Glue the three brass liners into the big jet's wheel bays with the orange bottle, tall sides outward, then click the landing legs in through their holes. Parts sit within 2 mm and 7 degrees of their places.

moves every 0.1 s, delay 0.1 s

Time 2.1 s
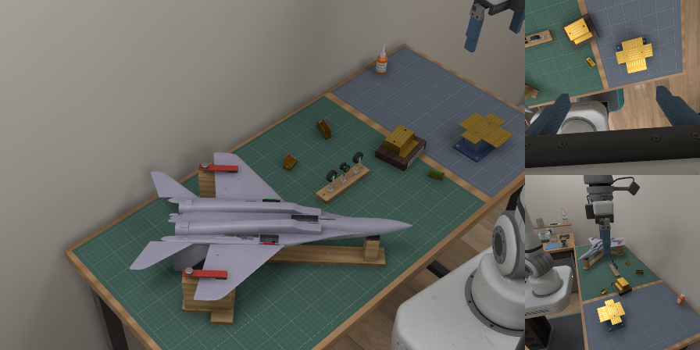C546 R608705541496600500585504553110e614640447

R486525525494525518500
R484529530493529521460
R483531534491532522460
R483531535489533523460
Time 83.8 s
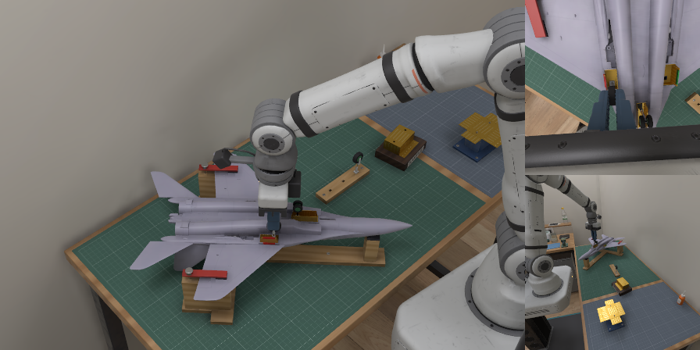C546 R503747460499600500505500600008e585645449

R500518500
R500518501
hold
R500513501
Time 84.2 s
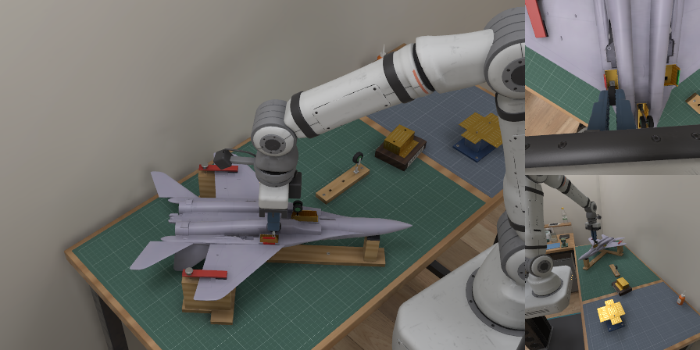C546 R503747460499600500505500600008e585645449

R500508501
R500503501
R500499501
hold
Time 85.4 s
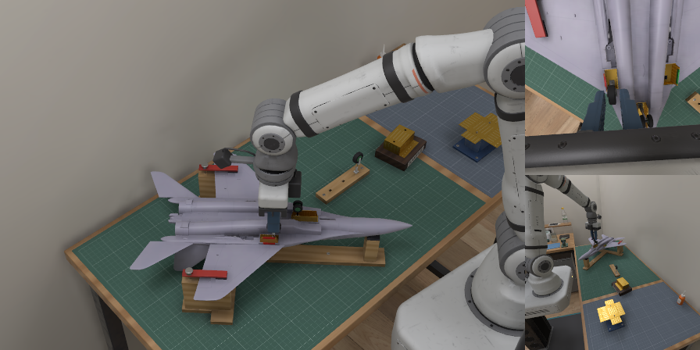C546 R503747460500600500506500600018e586645449

R499497500
R500494501
R500488501
R501484502500499500500
R504481506500497500500
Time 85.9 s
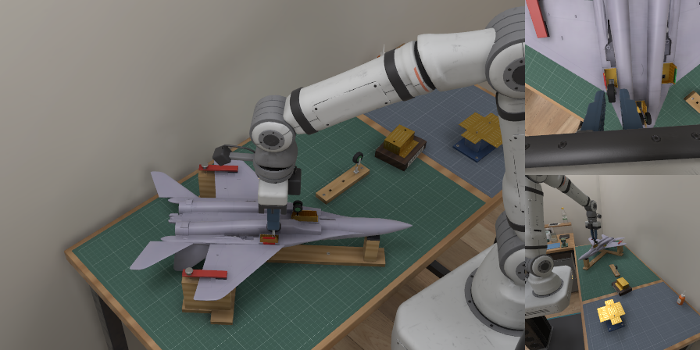C546 R503745460500600500506500600018e586644449

R508481513500495499500
R514484522500493499500
R519488530500490499500
R526494539500487499500
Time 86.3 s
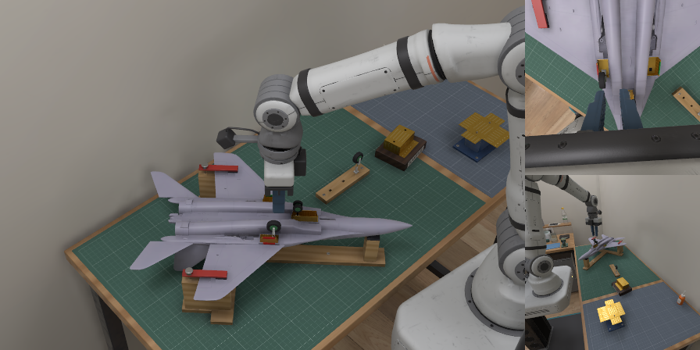C546 R506737465500600500500500600018e591643449

R530500546499484499506
R534508552499482500500
R538513555500481500500
R540514556500481500500
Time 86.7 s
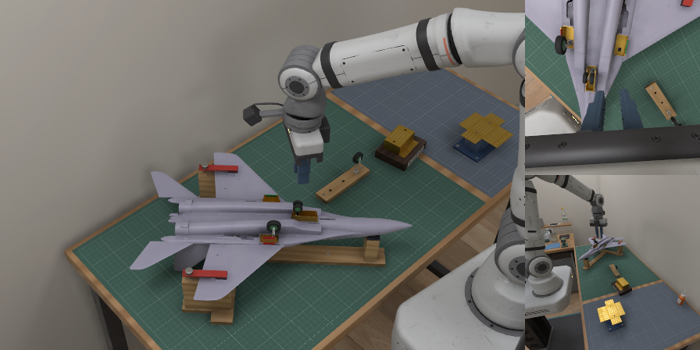C546 R518737483501600499479501598023e597642452

R539514557500481499500
R538516556500481500500
R537517554500482500500
R534520547501484500500
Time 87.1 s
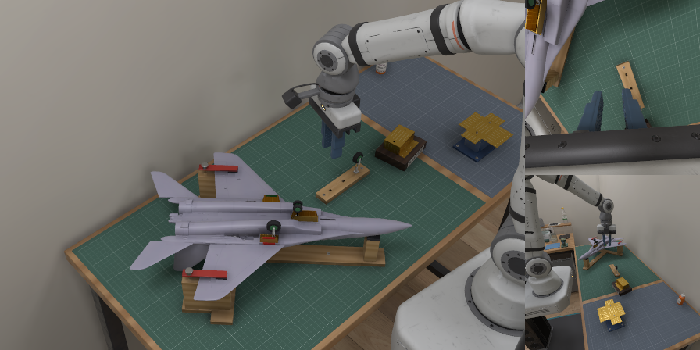C546 R533743505501600499454501589024e600642456

R529522541501486500500
R523524531501489500500
R518524524501492500500
R511523514501495500500
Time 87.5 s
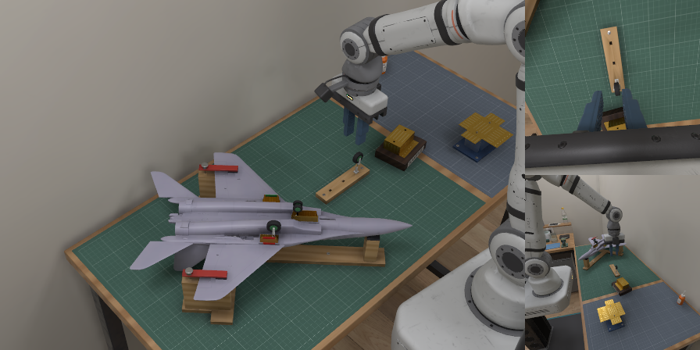C546 R546751522500600499437501578024e598643463

R506520508501497500500
R502515503
R501510501
R500505499
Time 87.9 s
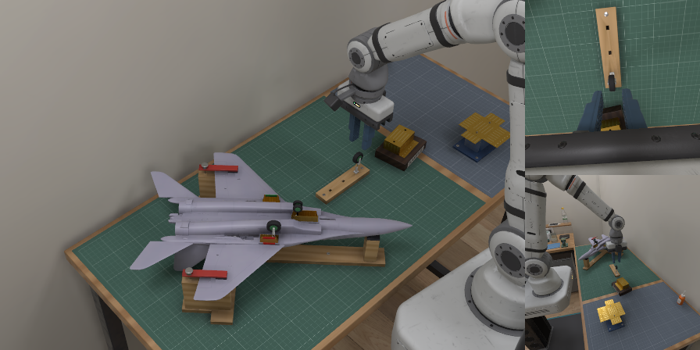C546 R549759526500600500434500575024e596645468

R500502500
hold
R500500500
hold
R500501499
R499504500
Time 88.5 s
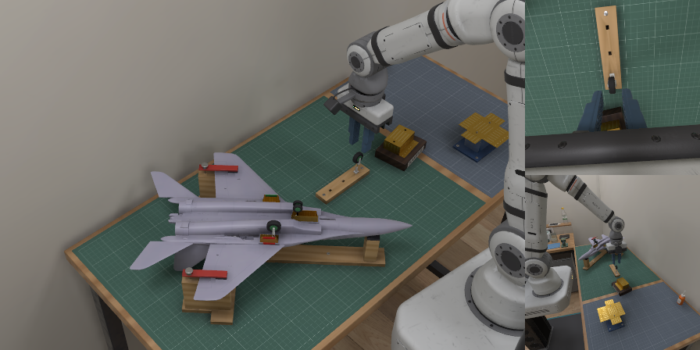C546 R549761526500600500434500575024e595645468

R499508499
R499511499
R499512499500499500500
R500511500
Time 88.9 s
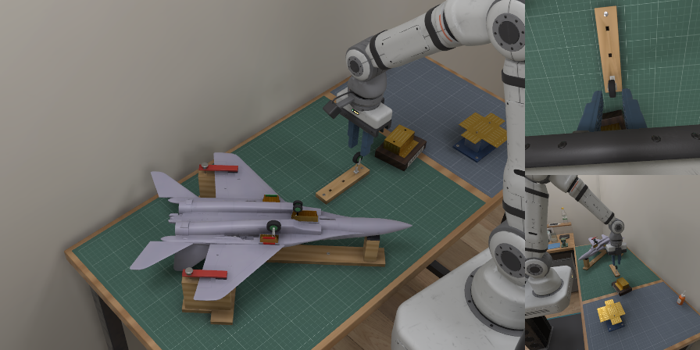C546 R549764525500600500434500575024e594645469

R500509500
R500506500
R500504500
hold
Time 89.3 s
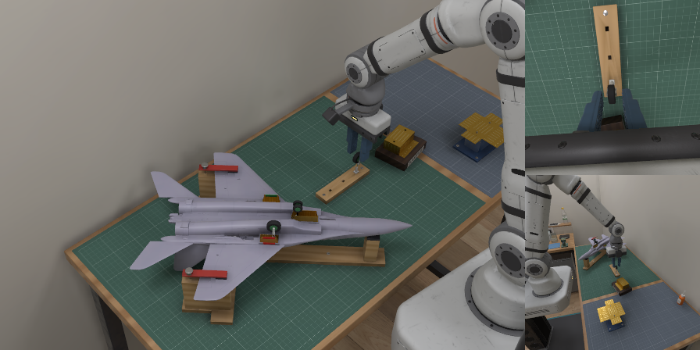C546 R548767526500600500433500574024e593646472

hold
R500499500500500501476
hold
hold
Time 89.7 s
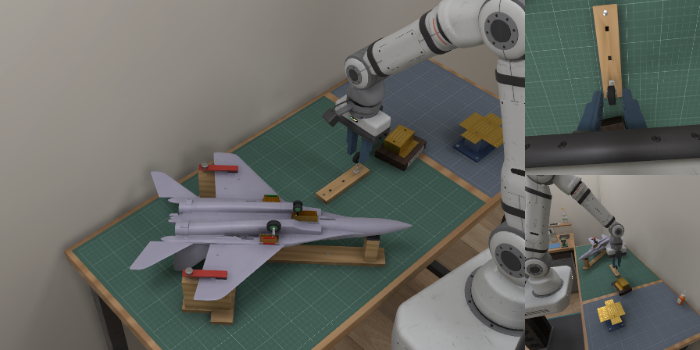C546 R548768526500600500433500574024e593646472

hold
hold
hold
hold
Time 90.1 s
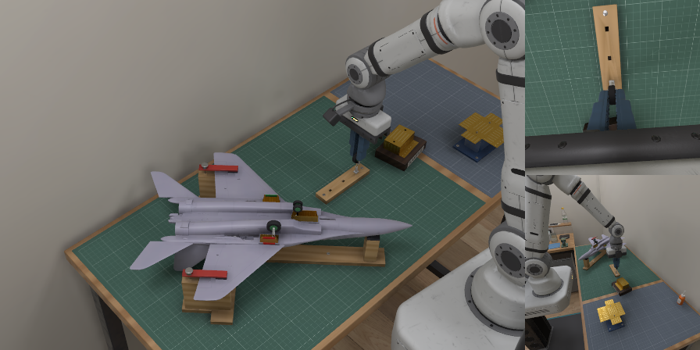C546 R549768526499600500433499574008e593646472

hold
R500497500
R500494500
R500488499
R499483498499501499500
R494477495499503499500
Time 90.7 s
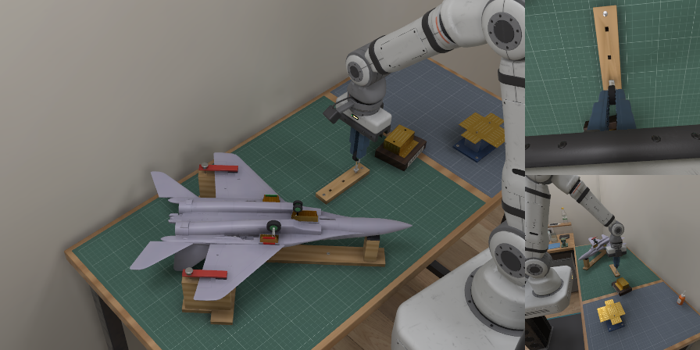C546 R548765526499600500433499574008e594646470

R489473491500505500500
R482468484500508500500
R476466477500512500500
R468466471500516499500
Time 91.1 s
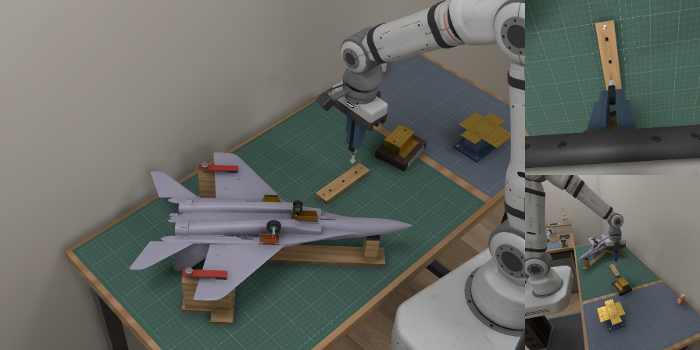C546 R544755522500600500438500578008e596644465

R463467465500518500500
R458469459500521500500
R456471456499523500500
R455473455499523500500
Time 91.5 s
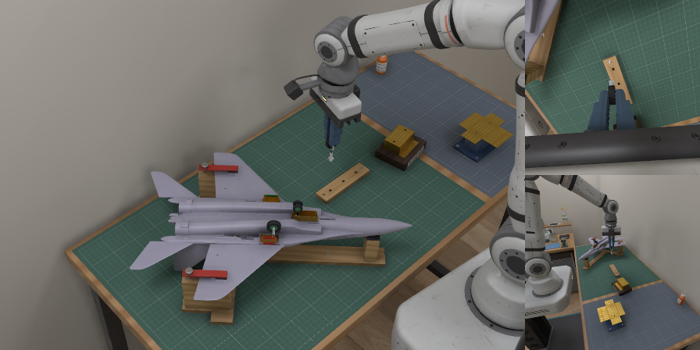C546 R530742509500600500459500591008e597643458

R457476457500522500500
R462484461500520501500
R468492466500518501500
R476501473500514501500
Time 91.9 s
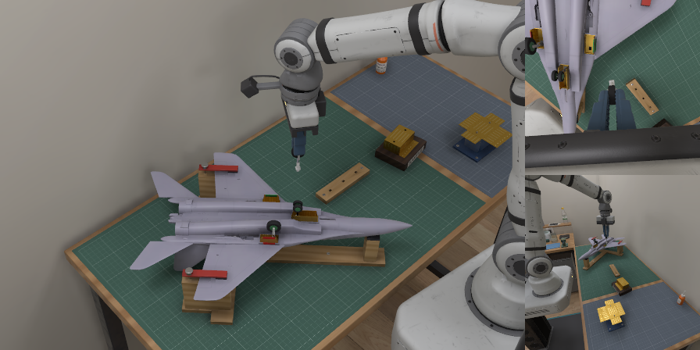C546 R513732491501600500488500599008e593643455

R482506480500511500500
R489511488499507500500
R493514494499504500500
R497513497
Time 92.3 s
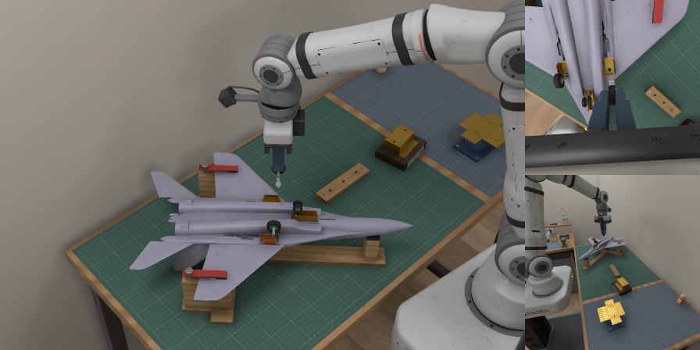C546 R505734483501600500505500600008e588644454

R500510499
R501506500
hold
hold
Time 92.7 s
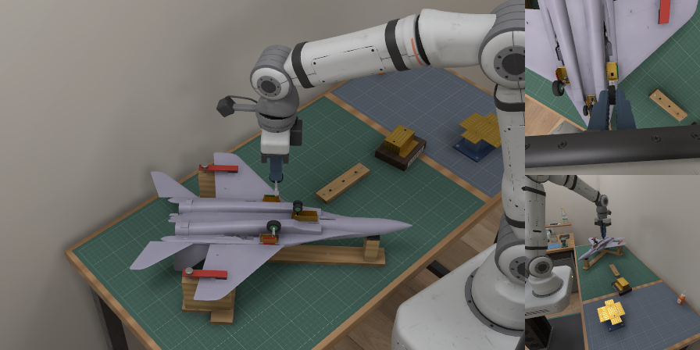C546 R505738482500600499506501600008e587645454

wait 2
R500500500501500500500
R500502500
R500504500502500500500
R500505501
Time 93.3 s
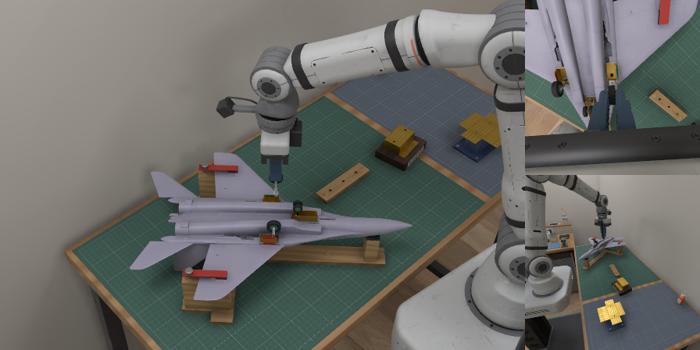C546 R504738482500600500506500600008e586645454

R500506501
R500506501
R500506500
R500506500
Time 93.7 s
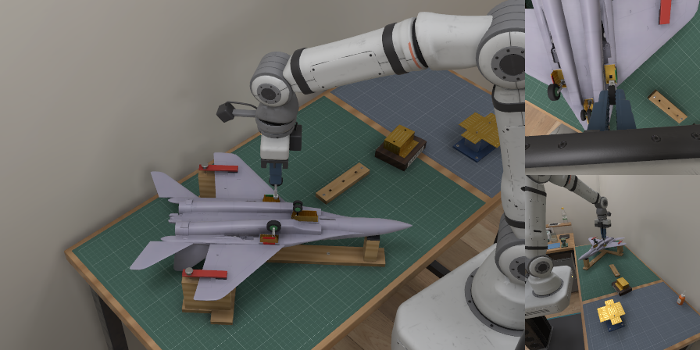C546 R504741482500600501506499600008e586645454

R500506500501499500500
R500506500
R500505500
R500505500
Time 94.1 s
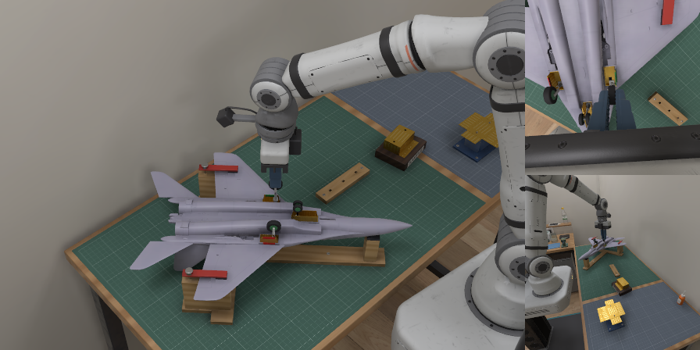C546 R504743482500600502505498600008e585645455

R500506500
R500506500
R500505500
R500504500
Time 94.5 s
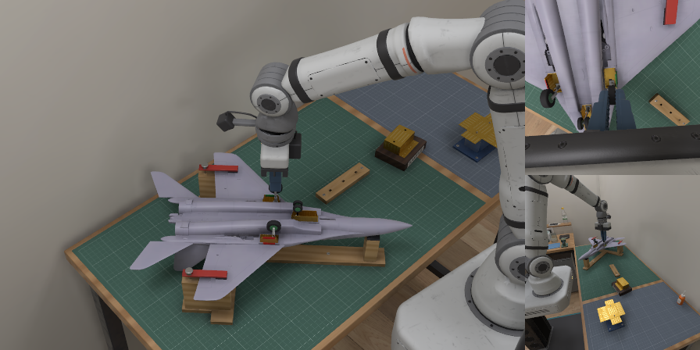C546 R504746482500600502505498600008e584645455

hold
R500500500
hold
hold
hold
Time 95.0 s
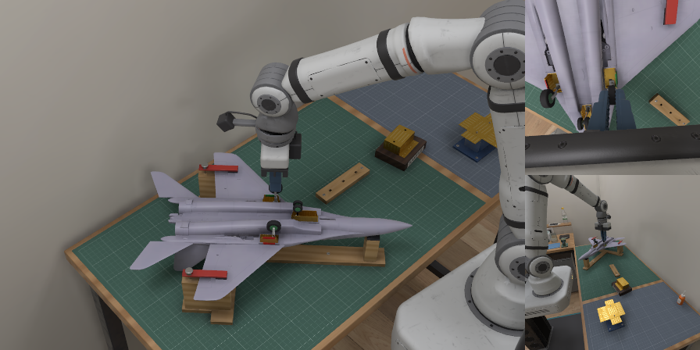C546 R504746482500600502505498600008e584645455

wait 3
R500499500
R500498500
R500498499
hold
R500501499
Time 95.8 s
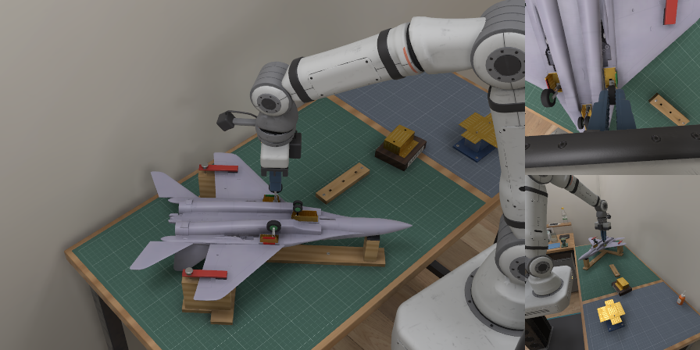C546 R504745482500600502505498600008e584645455

R500502500
R500504500
R500505500
R500504500
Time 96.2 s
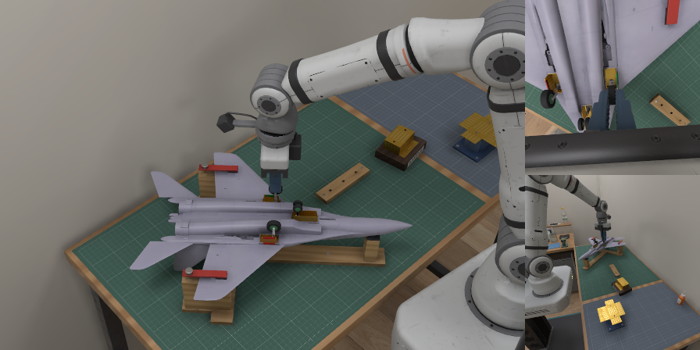C546 R504746482500600502505498600008e584646455

R500503500
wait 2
R500506500
R500510500
R500514500
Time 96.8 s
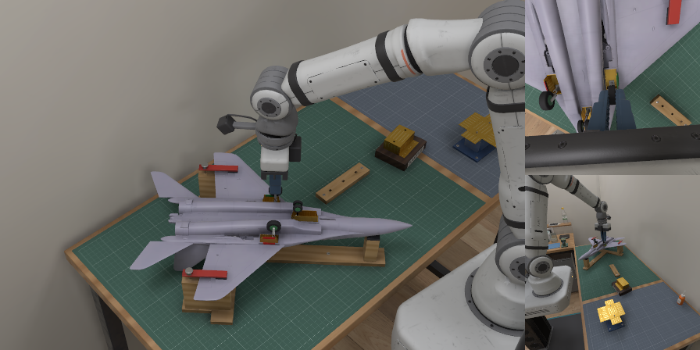C546 R504747482500600502505498600008e583646455

R500517500
R500518500
R500517500
R500512500
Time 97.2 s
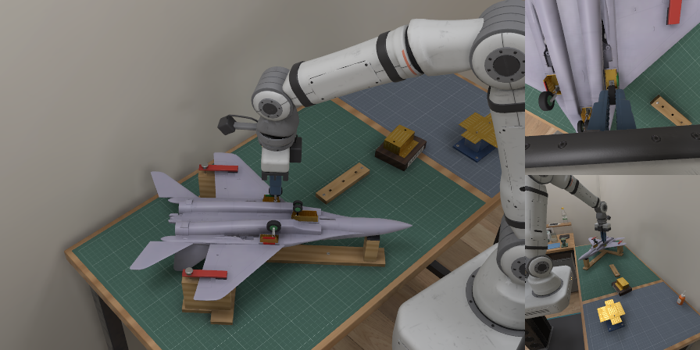C546 R504747482499600503505497600008e583646455

R500507500
R500502500
R500499500
R500498500
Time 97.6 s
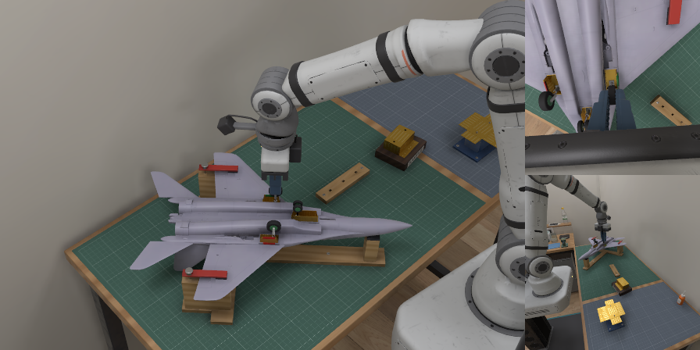C546 R504747482500600502505498600008e583646455

hold
hold
R500500500500500500500
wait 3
R500500500500500500510
hold
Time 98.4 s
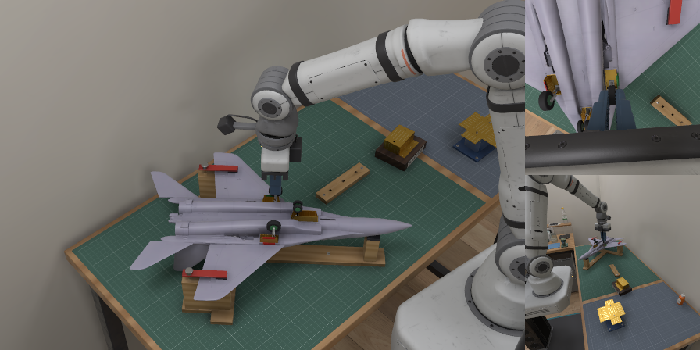C546 R504747482500600502505498600008e583646455

hold
hold
hold
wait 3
R500496500
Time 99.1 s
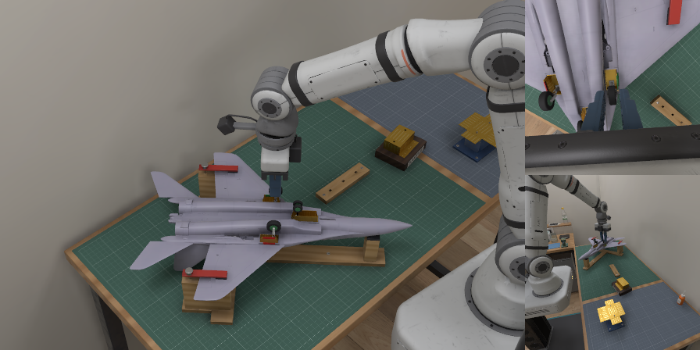C546 R504747482500600502505498600018e583646455

R500492500
R500487500
R501484500500501500500
R504479498
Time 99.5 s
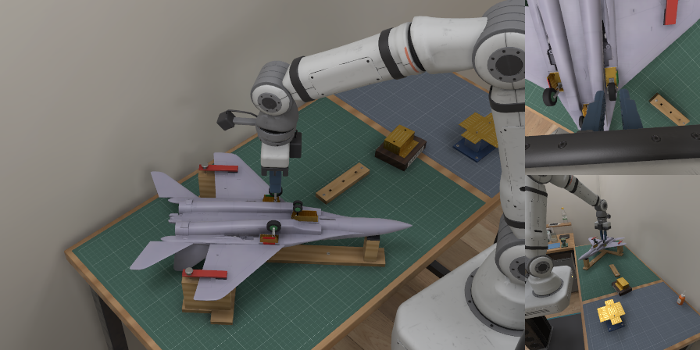C546 R504744482500600502505498600018e585645455

R510474496
R518469492
R525468489500500499540
R531470487500500499540
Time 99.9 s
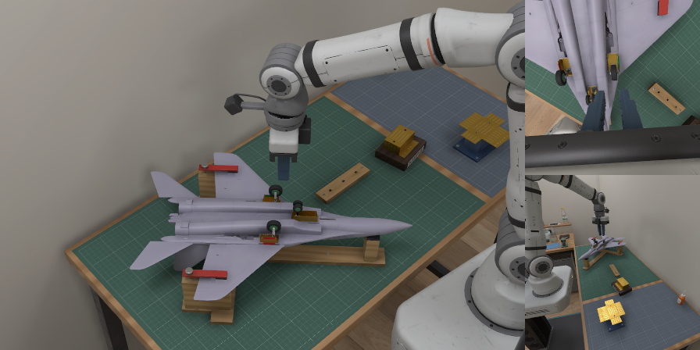C546 R509733480500600502506498600018e591643452

R533475486500500499540
R532481487500500500534
R530487488
R522492491
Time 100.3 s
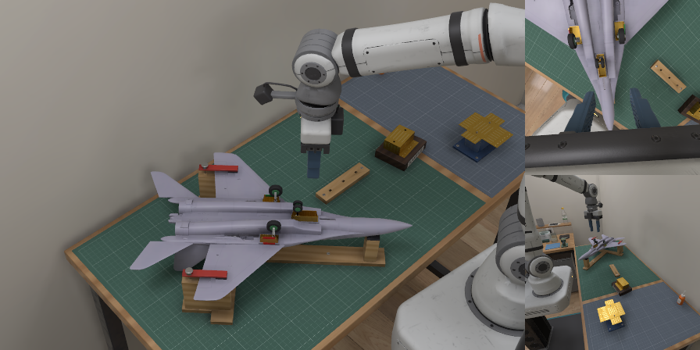C546 R522723474500600502506498600048e606641447

R515495494
R507498497
hold
hold
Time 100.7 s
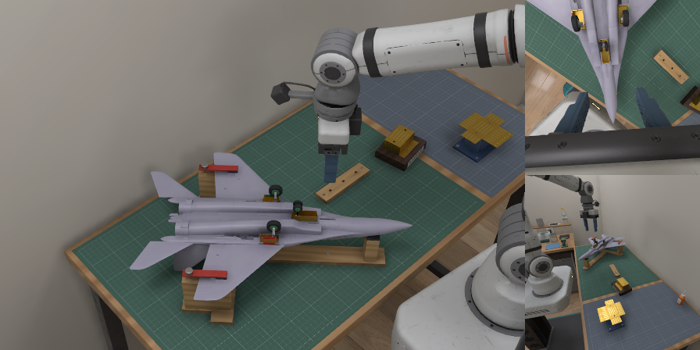C546 R527722472500600502506498600060e614640445

hold
hold
hold
hold
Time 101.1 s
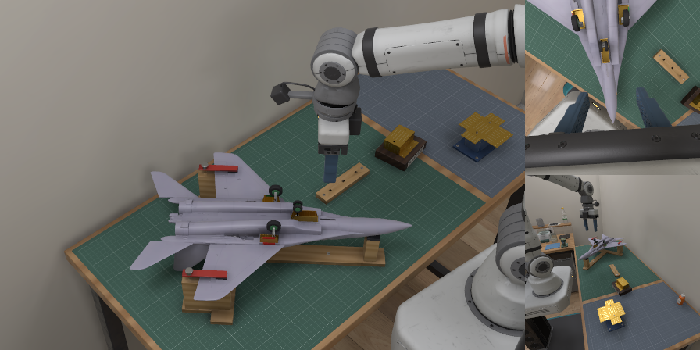C546 R527722472501600502506498600060e614640445

hold
hold
hold
hold
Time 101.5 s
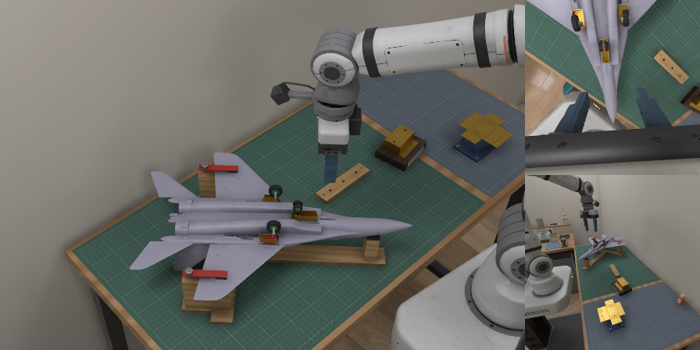C546 R527722472501600502506498600060e614640445

done
